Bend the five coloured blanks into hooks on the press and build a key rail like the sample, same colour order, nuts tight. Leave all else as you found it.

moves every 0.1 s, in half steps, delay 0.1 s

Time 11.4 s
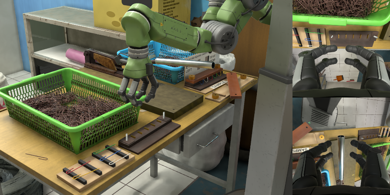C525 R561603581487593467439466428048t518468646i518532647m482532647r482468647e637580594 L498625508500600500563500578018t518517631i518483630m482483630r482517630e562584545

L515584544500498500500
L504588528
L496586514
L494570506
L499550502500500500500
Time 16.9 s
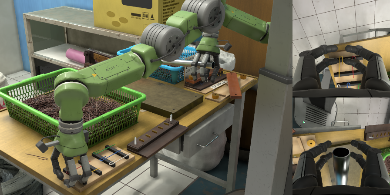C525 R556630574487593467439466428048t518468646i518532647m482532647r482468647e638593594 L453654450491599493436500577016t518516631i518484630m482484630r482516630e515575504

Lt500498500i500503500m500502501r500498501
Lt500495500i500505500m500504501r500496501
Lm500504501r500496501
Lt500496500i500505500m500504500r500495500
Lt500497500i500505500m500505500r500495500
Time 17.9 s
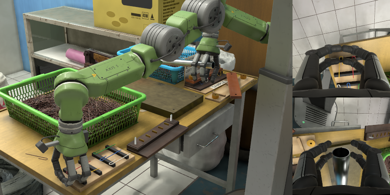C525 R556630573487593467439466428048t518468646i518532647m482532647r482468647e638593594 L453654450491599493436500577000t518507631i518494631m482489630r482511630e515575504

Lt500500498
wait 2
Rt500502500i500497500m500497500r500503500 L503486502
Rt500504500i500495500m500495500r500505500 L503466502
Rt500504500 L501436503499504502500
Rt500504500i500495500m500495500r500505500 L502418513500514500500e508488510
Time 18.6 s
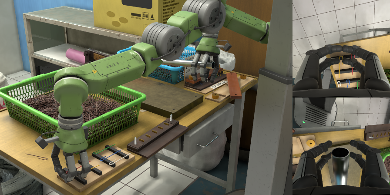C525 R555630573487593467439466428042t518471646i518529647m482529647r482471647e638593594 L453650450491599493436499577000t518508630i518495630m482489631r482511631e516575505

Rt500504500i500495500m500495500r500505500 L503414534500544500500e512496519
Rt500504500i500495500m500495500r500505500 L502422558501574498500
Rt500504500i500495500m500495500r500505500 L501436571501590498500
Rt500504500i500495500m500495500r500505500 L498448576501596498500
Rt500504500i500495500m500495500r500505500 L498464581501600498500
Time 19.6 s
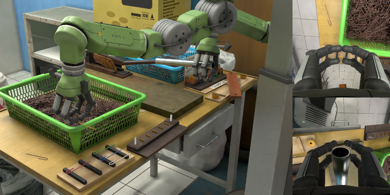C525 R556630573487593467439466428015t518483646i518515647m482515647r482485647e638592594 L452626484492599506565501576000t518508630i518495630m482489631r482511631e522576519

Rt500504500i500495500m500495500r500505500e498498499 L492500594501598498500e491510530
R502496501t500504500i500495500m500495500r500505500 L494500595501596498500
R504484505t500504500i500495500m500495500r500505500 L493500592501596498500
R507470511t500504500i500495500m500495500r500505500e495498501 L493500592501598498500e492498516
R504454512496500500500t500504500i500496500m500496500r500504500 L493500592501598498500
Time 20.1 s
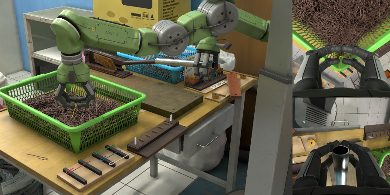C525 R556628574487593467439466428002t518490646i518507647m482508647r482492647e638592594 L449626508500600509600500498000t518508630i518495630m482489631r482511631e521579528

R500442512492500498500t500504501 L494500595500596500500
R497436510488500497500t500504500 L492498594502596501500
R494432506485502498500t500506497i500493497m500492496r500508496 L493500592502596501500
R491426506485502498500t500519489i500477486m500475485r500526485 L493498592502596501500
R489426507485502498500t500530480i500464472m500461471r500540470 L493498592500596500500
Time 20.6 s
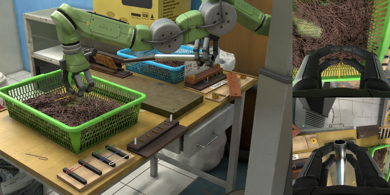C525 R555613576488590458438460432000t518490648i518503646m482506647r482494647e634588594 L447627532507600506563500422000t518508630i518495630m482489631r482511631e518579537

R489428507482502499500t500533477i500460465m500457464r500544463 L493500592500596500500e488494539
R489432507481504500500t500532478i500461467 L495500593500596500500e490494540
R486432508480504502500r500543464 L495498593502596501500e490500540
R486434508478506501500t500531479 L495500593502598501500
R487442506480504502500 L493498592502598501500
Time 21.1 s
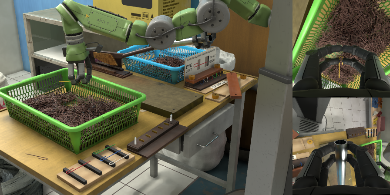C525 R552597578486582445436450441000t519492646i518501644m482503645r482495646e628581597 L446627557509600498481499402000t518508630i518495630m482489631r482511631e515579547

R491454504485504502500 L494500590500596500500
R495472501 L494500590502596501500
L496498591502596501500
L496498591502596501500
L496498591503596499500
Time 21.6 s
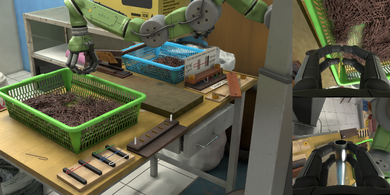C525 R551589579484577438435445448000t519492646i518501644m482503645r482495646e625578599 L444627580504600492413500451000t518508630i518495630m482489631r482511631e512581558

L494498590503598499500
L496498591502598501500
L497502594502598501500
L499510598502592501500
L509532601502574501500
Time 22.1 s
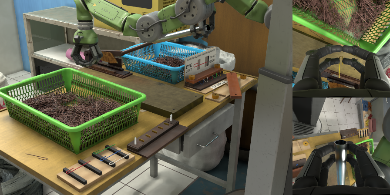C525 R551589579484577438435445448000t519492646i518501644m482503645r482495646e625578599 L442628605498600492406501535000t518508630i518495630m482489631r482511631e509580570

L517554599502550501500
L523566586502526501500
L521562569
L518550548
L514534532
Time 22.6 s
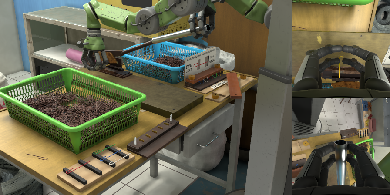C525 R551589579484577438435445448000t519492646i518501644m482503645r482495646e625578599 L446642627495600493422501562000t518508630i518495630m482489631r482511631e508577582

L508516514
hold
L501498498502500501500
hold
hold
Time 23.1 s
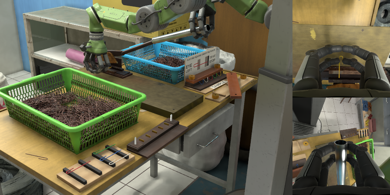C525 R551589579484577438435445448000t519492646i518501644m482503645r482495646e625578599 L447645630495600493422500562000t518508630i518495630m482489631r482511631e508576584

hold
hold
L504496498
hold
L504496498
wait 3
L509500508
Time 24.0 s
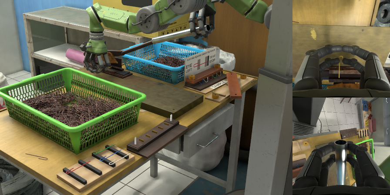C525 R551589579484577438435445448000t519492646i518501644m482503645r482495646e625578599 L447645630495600494421500562000t518508630i518495630m482489631r482511631e509576584

L517502518
L522506525
L523506528501500498500
L519504523
L514500515
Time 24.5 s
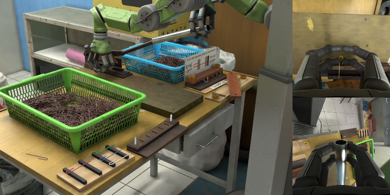C525 R551589579484577438435445448000t519492646i518501644m482503645r482495646e625578599 L451646636496600494421500562000t518508630i518495630m482489631r482511631e510575586

L511502509
L509500508
L507500504
hold
hold
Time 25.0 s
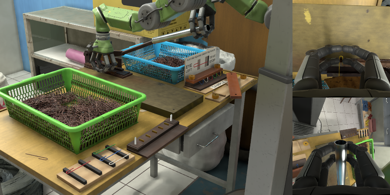C525 R551589579484577438435445448000t519492646i518501644m482503645r482495646e625578599 L453647638496600494421500562000t518508630i518495630m482489631r482511631e510574588

hold
Lt500500499i500500499m500503498r500497498
Lt500504500i500495500m500499499r500501499
Lt500508501i500489501m500494500r500506500
Lt500509501i500488501m500493500r500507500
hold
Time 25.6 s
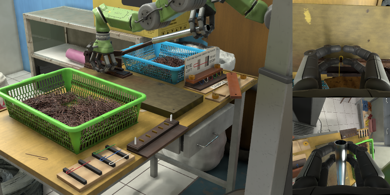C525 R551589579484577438435445448000t519492646i518501644m482503645r482495646e625578599 L453647638496600494421500562005t518512630i518490630m482488630r482512630e510574588

Li500496500
hold
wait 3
R503494499
hold
hold
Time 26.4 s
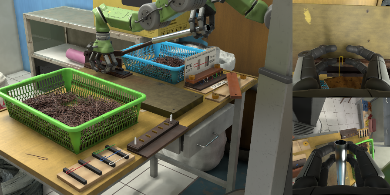C525 R551589579484577438435445448000t519492646i518501644m482503645r482495646e625578599 L453647638496600494421500562020t518518631i518482631m482482630r482518631e510574588

Rm500459466
hold
R504494500
Rt500530479i500462468
R503496499i500463468m500460466r500542465
Rt500529479m500461465r500541464
Rt500528479i500464468r500540464
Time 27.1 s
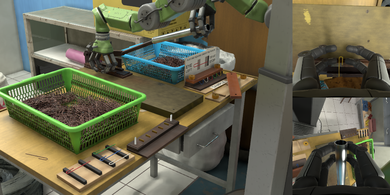C525 R551589579484577438435445448000t519492646i518501644m482503645r482495646e626578598 L452647638496600494421500562020t518518631i518482631m482482630r482518631e510574588

R503500499t500516489i500478483m500476482r500526482 L500496496t500503500i500496500m500496500r500504500
Rt500500498i500499498m500499498r500502498 L493494484t500509500i500491500m500491500r500509500
Rt500495501i500506502m500505501r500495501 L485488470500496500500t500511501i500490500m500490500r500511500
Rt500492502i500510504m500507502r500495501 L484476453500488500500r500508500
R504502500t500500499i500500499m500498498r500505497 L496458449502474501500t500503500i500496500m500496500
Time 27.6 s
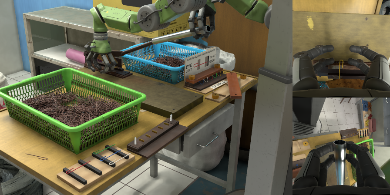C525 R551589579484577438435445448002t519486646i518504644m482507645r482491646e626578598 L450646634496600494420501560038t518528631i518474631m482474631r482527631e510575586

R504514498505498499500t500513494i500486492m500485492r500519490 L525438454503458499500
R508528495513496498500t500524488i500472482m500471482r500533479 L548424464505446499500
R510544495517496499500t500530482i500464472m500464472r500542468 L559418468507440497500
R510556495520496498500 L563422470505438496500
R512560496523496497500m500465474 L565428474501438494500
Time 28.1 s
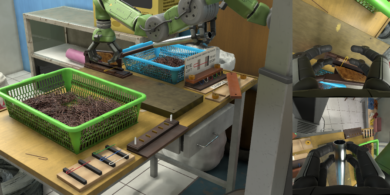C525 R552597578486582444436450442000t519490643i518500642m482503642r482494644e627580597 L459629623498600498403498523042t518529631i518471631m482471631r482529631e517582577

R511560497523496497500t499526484i500468475r500539470 L572442481499438495500
R510562499522496499500 L581460486495438492500
R509556501519496500500m500466475 L590474491492438490500
R507546500516498500500t500526485i500468476r500540471 L595482497490438489500
R506534501512498500500m500466476 L597486498489438491500
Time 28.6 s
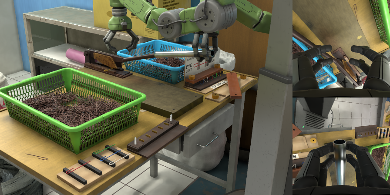C525 R555613576489591459438462432000t518490644i518500642m482502642r482494644e632586595 L478617619504600496405502468042t518529631i518471631m482471631r482529631e528578571

R503524502510498499500i500469477r500539472 L597488498489440491500
R504524498t500524486i500472479m500469478r500536474 L597492494490442489500
R502524492t500522488i500474481m500471480r500534476e501508498 L600506486492446490500e551466463
R501526487t500498503i500510505m500507504r500496502e505510499 L596528476492456493500e550496456
R499532483t500499503e503504499 L583558466496474495500e549528450
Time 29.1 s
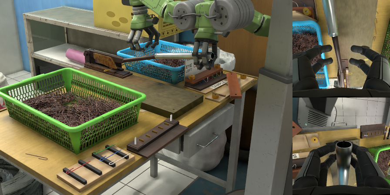C525 R555620576490593464438466429000t519491644i518500642m482503643r482494645e633588594 L503616617513599493433503426042t518529631i518471631m482471631r482529631e541568563

R499538483t500499501i500503502m500501501r500503499e504514498 L569578463e528524470
R498532487500500500500t500501500i500505501m500503501r500498500 L554576465
R499522490r500498500 L545564469
R499510495m500503501 L533546476502500501500
Rr500499500 L524528484
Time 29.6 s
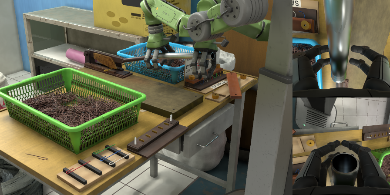C525 R554627573491593464438466429003t519490646i518509646m482509646r482491647e634591594 L518634609515599493438504421042t518529631i518471631m482471631r482529631e552575551

hold
R503500499
hold
L501500498
L501500498
hold
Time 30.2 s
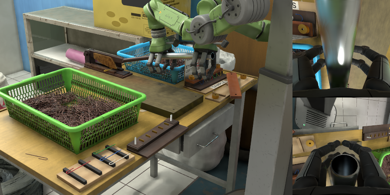C525 R554627573490593464438466429004t519491646i518510646m482510647r482490647e634591594 L520636607515599493438504421042t518529631i518471631m482471631r482529631e554577548

L500500500
R504498498
hold
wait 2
R501508498 L503508499t500493500i500505500m500504500r500495500
R501518498502500501500 L503516499501500503500t500487500i500510500m500510500r500490500
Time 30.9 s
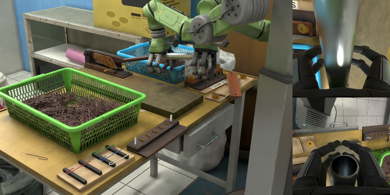C525 R554627573490593464438466429004t519491646i518510646m482510647r482490647e634591594 L519636607515599493438504421042t518529631i518471631m482471631r482529631e554577548

R502524497 L503520499t500487500i500512500m500512500r500488500
R503530495502500501500 L501520498503500502500i500512500m500512500r500488500
R503532495 L501522498t500495500i500505500m500507500r500493500
R503538495 L502526497501498503500t500496500i500505500m500505500r500495500
R503542495503500499500 L503530495t500505499i500502499m500502499r500498499
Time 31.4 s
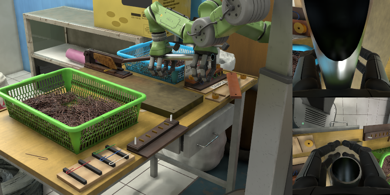C525 R554630573488593465439465429004t519491646i518510646m482510647r482490647e635592594 L520640608513599495438504421013t518514631i518485631m482485631r482515631e554579547

R503548495 L503536495t500502498i500507497m500506497r500494497
R502552492 L503540495497500501500t500497500i500503500m500502500r500498500
R502558492503502499500 L504546493499500502500t500497499i500502499m500502499r500498499
R502560492 L504550493t500499500i500499501m500500501r500500501
R502560492 L504550493t500500499i500501500
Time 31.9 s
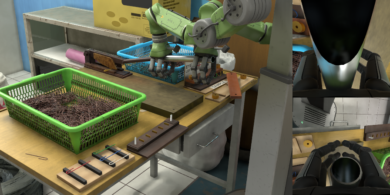C525 R554632573487593465439465429004t519491646i518510646m482510647r482490647e636593594 L520641608512599497439505421007t518513630i518490630m482489630r482511630e555580547

R501556491 L504548493496500502500t500498499i500504499m500503499r500497499
R501554491 L504550493t500500501i500500501m500500501r500500501
R501552491503500499500 L504548493t500498500i500503499m500503499r500497499
R500548493 L504546493t500499501i500498501m500498501r500502501
L504544493
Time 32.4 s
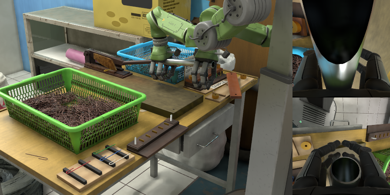C525 R554636572485593466440464429004t519491646i518510646m482510647r482490647e637594594 L520645608510599498438505421005t518512630i518491630m482490630r482509630e555582546

R501542494503502495500 Lm500498501r500502501
hold
hold
R501534494t500504500i500496500m500495500r500505500 L504532493t500506500i500494500m500494500r500506500
R501524494 L503520495t500511501i500488500m500489500r500511500
R502516497t500504500i500496500m500495500r500505500 L503508495494500499500t500515500i500484500m500484500r500516500
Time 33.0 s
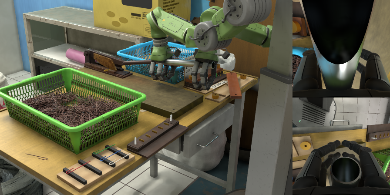C525 R554637572486593466440464429002t519491646i518510646m482509647r482491647e637595593 L520645608510599498438505421008t518512630i518489630m482488631r482512631e555582546

R502508497t500501500i500499500m500498499r500502499 L502496497t500511500i500487500
R501498498t500509496i500487494m500486493r500514493 L500484500496500500500
R502490501t500520489i500471483m500470482r500530482 L499474502497500498500
R503484502t500523486i500467478m500466477r500534477 L499470502t500501500
R504480505t500516491i500476487m500476486r500524486 L498472499498500499500
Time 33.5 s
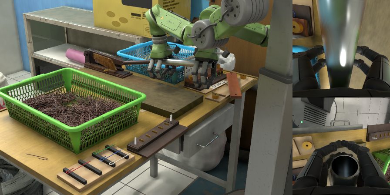C525 R555635573487593466439465429000t519495646i518506646m482505646r482495646e638594593 L519642608512599495438504421039t518528631i518472630m482472631r482527631e555580547

R506478506t500508495i500486493m500486492r500514492 L493470503498500499500e493492512
R505478508t500501499i500497498m500496498r500503498 L487468511e486498519
R505480508t500500499i500498499m500497498r500502498 L476456520497500498500e476492532
R503482507m500497498e500494500 L465440528e467478543
R503480507i500498499m500497498e498500499 L453424532499500497500e459466552
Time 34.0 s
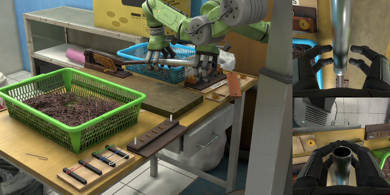C525 R555630574487593467439466429000t519494646i518507646m482506646r482494646e638592594 L517633610513599494439503421040t518528631i518472630m482472631r482528631e552578551

R505480508 L444420534499502497500
R505474508 L429432532502518501500
R502468508497500498500r500503499 L416454526504536505500
R499452506492500498500 L409482515508548507500
R494438506486500496500e487490502 L409502508509556508500e456516527
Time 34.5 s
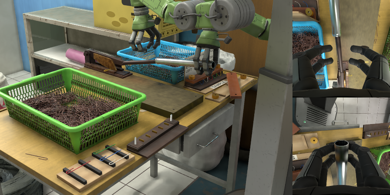C525 R556623576487593466439465429000t519493646i518507646m482506646r482493646e636591594 L500616618513599493429504429040t518528631i518472630m482472631r482528631e540568564

R491426504482502499500t500510496i500490495m500489495r500511495 L407514502511560509500e460518520
R489416507480502498500t500522487i500473483m500472482r500528482e478486505 L407514502510562511500e459512517
R488416509480504498500t500533478i500462470m500459468r500541468 L410514502510562511500
R486420508479504499500t500533477i500461468m500459466r500542466 L415518505511562509500
R486424508478504501500t499532478i500462469m500459467r500541467e479456511 L423524514510560506500
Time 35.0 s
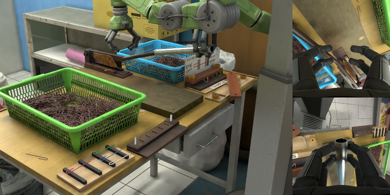C525 R554606578488587453437456436000t519493645i518503644m482504645r482495645e629586596 L475618620504600496403503474040t518528631i518472630m482472631r482528631e528571571

R486428508477504503500t499532479r500540468e484458511 L434532521509560505500
R487440506480504502500e484472511 L445540530507562504500e477514512
R491456504486504501500r500540468 L453546535505564503500
R495474501t500532479i500462470r500541468 L458544538503562502500
R498488499497502501500 L460546539503560502500
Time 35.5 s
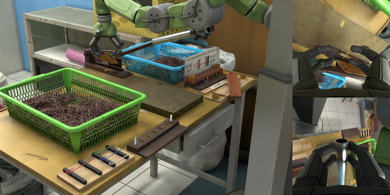C525 R551590580485578439435446446000t518494645i518503644m482504644r482496644e625578599 L458626627502600501404502528040t518528631i518472630m482472631r482528631e516574577

L468554537505550503500
Rr500541467 L479558531503536502500
L489554522503520502500
L498540515
L503524507
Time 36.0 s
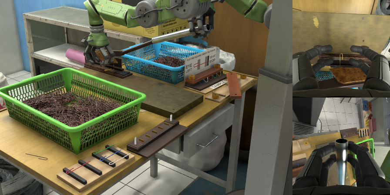C525 R550589580484577438435445448000t518494645i518503644m482504644r482496645e625578599 L450639635503600502421501562040t518528631i518472630m482472631r482528631e508571584

hold
L504502498
hold
L504500500t500496500i500503500m500503500r500497500
L509504505t500491500i500508500m500508500r500492500
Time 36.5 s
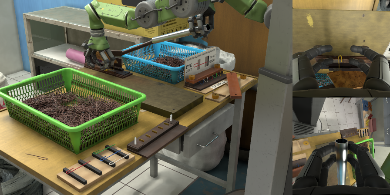C525 R550589580484577438435445448000t518494645i518503644m482504644r482496645e625578599 L451642636502600503422500562040t518528631i518472630m482472631r482528631e508572585

L514510511t500496500i500503500m500503500r500497500
L519514514t500499499i500503499m500503499r500497499
L518514516t500502500i500502500m500502500r500498500
L518514513499502502500t500498500i500505500m500505500r500495500
L514514511t500497500
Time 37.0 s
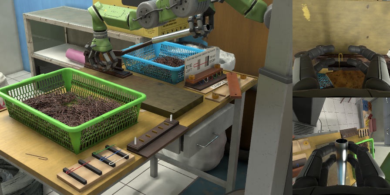C525 R550589580484577438435445448000t518494645i518503644m482504644r482496645e625578599 L454645640502600503422500562029t518523630i518477630m482478630r482522630e509572586

L512514507t500496500i500505500m500505500r500495500
L509512505t500496500m500503500r500497500
hold
Lt500500499i500502499m500502499r500498499
L504504498t500498498i500505498m500505498r500495498
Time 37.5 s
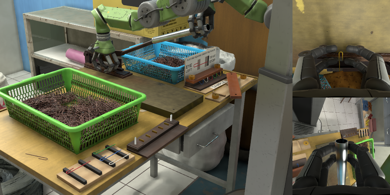C525 R550589580484577438435445448000t518494645i518503644m482504644r482496645e625578599 L456648642502600503422500563018t518518630i518483630m482484630r482516630e510572588

Lt500498499i500505498
Lt500499500i500503499m500503500r500497500
Lt500498500i500503499m500503500r500497500
Li500503500r500497501
Lt500498500i500503500m500503500r500497500
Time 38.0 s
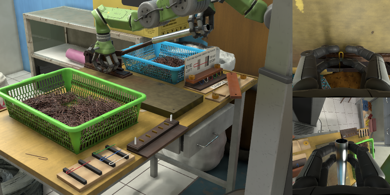C525 R550589580484577438435445448000t518494645i518503644m482504644r482496645e625578599 L456648642502600503422500563012t518516629i518488628m482488628r482511628e510572588

Lt500498500i500503500m500504500r500497500
Lt500498500r500496500
hold
Lr500496499
hold
hold
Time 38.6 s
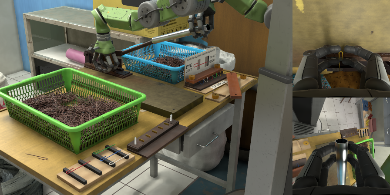C525 R550589580484577438435445448000t518494645i518503644m482504644r482496645e625578599 L456648642502600503422499563005t518513629i518492628m482489629r482511629e510572588

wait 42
L509496494
L516488489
L527486479
R501494498500500500500 L532486470
L520492463
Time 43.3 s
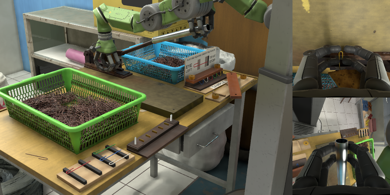C525 R550589580484577438435445448000t518494646i518503644m482504644r482496645e625578599 L458646640502600503422500563005t518513629i518492628m482489630r482511630e513576585

L499492460
L483490443499494497500e500518469
L478480424501482498500
L485458413500452500500
L495438413498424499500
